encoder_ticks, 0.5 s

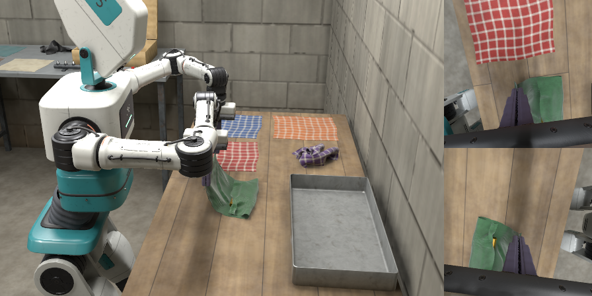R joints 90 12 -83 103 92 -96 6, 372 12 112, 0 0 -100, -100 10 0, 2. L joints 98 55 -90 117 97 -94 -33, 397 229 122, -1 0 -100, 100 -10 -1, 2. Torso joints 329. Base. Camera 432 -1441 876, -1 91 -41, 100 1 0
3072,2186,1100,3220,3090,952,2121,2,3159,2676,1025,3381,3153,980,1669,2,329,0,0,2048

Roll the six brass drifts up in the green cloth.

3086,2186,1106,3111,3090,941,2014,3,3157,2594,1038,3232,3145,964,1604,3,338,0,0,2048
